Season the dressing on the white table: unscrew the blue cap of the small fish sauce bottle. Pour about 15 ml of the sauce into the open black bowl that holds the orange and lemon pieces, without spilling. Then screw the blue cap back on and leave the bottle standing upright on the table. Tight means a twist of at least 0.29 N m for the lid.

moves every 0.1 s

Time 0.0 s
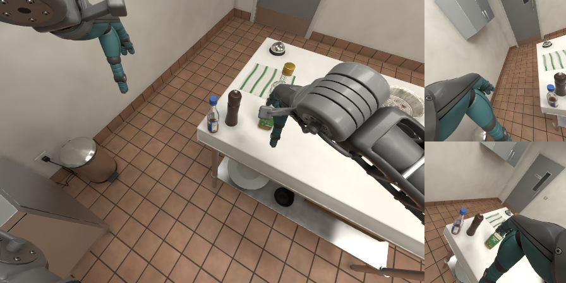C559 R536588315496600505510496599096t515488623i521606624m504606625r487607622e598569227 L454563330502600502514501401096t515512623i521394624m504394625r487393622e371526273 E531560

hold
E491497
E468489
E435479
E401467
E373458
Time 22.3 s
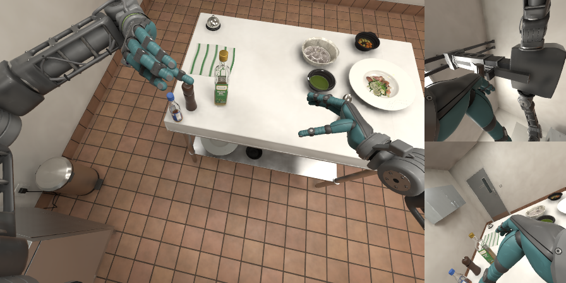C569 R562602307416542533537500593096t515488623i521606624m504606625r487607622e631592186 L486563300579520442524577559096t515512623i521394624m504394625r487393622e392575285 E511569

L515508487480505480500e515539499
L512507489479503479500e515541496
L510507492477502479500e515544492
L507507494475500479500e514544488
L504508497474499479500e514545484
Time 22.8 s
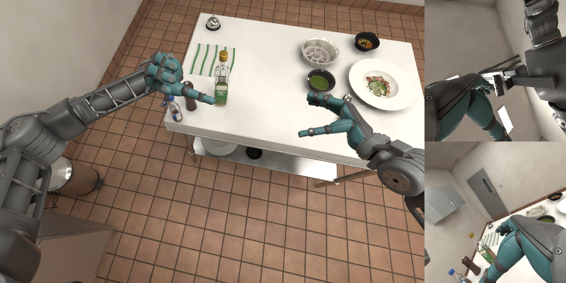C569 R562602308416542533537500593096t515488623i521606624m504606625r487607622e631592186 L492565295574468441555579527096t515512623i521394624m504394625r487393622e399596283 E511569

L501510501473497480500e514545480
L498512505472495480500e514545476
L496515508470494481500e513543472
L493519510469493481500e513542468
L490523512469491482500e512540464
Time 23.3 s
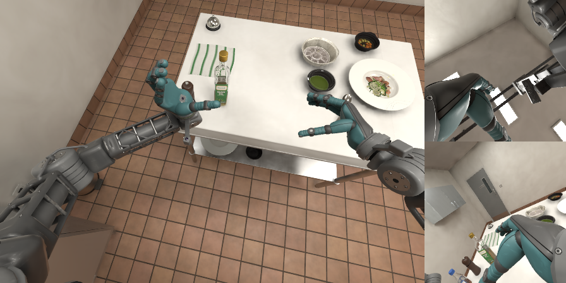C569 R562602307416542533537500593096t515488623i521606624m504606625r487607622e631592186 L490570299558422476579561497096t515512623i521394624m504394625r487393622e406618270 E511569

L487528513469490484500e511537460
L485532513468490485500e511534457
L484537512468490486500e510531455
L483541510468489488500e510527454
L481544508469489489500e509523452
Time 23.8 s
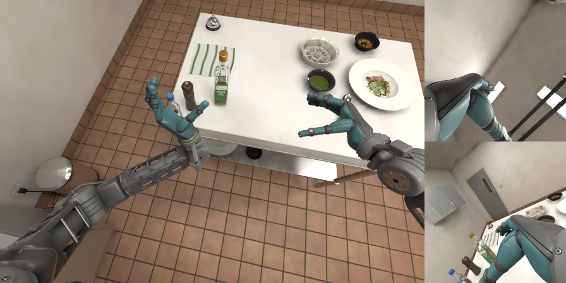C569 R562602307416542533537500593096t515488623i521606624m504606625r487607622e631592186 L481586308536413533593533486096t515512623i521394624m504394625r487393622e411635248 E511569

L480547505469489490500e509519452
L479549502470490491500e509516452
L479550499471490492500e508512453
L479550496472490493500e508509455
L480549492474490493500e508506457
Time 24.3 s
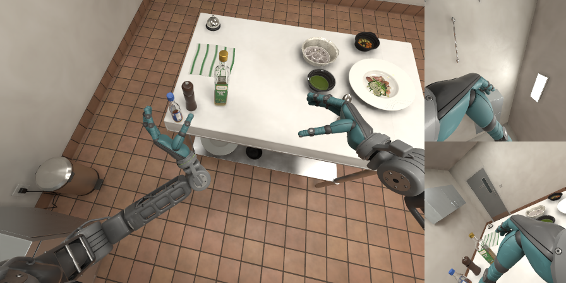C569 R562602307416542533537500593096t515488623i521606624m504606625r487607622e631592186 L470612310514439578599512492096t515512623i521394624m504394625r487393622e415642224 E511569

L481547489475491494500e507503459
L482544487477492495500e506500462
L483541485479493496500e505499465
L484538484481493496500e505498468
L486534484482494497500e505497471
